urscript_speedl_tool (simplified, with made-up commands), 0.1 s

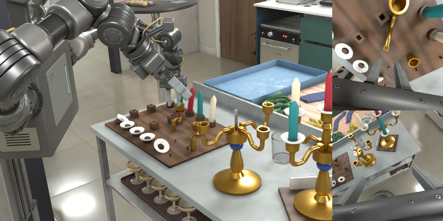R -3 363 1024, 56 78 28, 35 8 -93, 110. L -18 738 1840, -3 99 -10, 96 0 -26, 30. Camera 889, -3 39 92, 100 7 0

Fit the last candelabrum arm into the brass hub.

right: speedl(in_tool([0.000, 0.000, 0.000, 0.00, 0.00, 0.00]), a=5)
right: rq_move(0)
left: speedl(in_tool([0.030, -0.012, 0.081, 0.00, 0.00, 0.00]), a=5)
left: rq_move(186)
